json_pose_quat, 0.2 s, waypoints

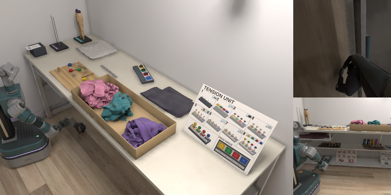R 529 24 8, 36 -54 -76, 83 56 -1, 15, tips 17 26 106, 18 67 108, 6 45 65, -10 42 58, -22 41 53. Base. Camera 366 -1907 1827, 33 73 -60, 91 -41 0
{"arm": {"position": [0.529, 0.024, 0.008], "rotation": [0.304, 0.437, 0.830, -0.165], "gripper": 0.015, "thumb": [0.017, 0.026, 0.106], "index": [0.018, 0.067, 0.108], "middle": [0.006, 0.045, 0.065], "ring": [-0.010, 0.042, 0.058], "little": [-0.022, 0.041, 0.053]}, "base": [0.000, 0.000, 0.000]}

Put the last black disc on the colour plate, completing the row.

{"arm": {"position": [0.527, 0.026, 0.007], "rotation": [0.234, 0.449, 0.853, -0.127], "gripper": 0.000, "thumb": [0.017, 0.029, 0.105], "index": [0.018, 0.063, 0.106], "middle": [0.006, 0.045, 0.066], "ring": [-0.010, 0.042, 0.059], "little": [-0.021, 0.041, 0.053]}}
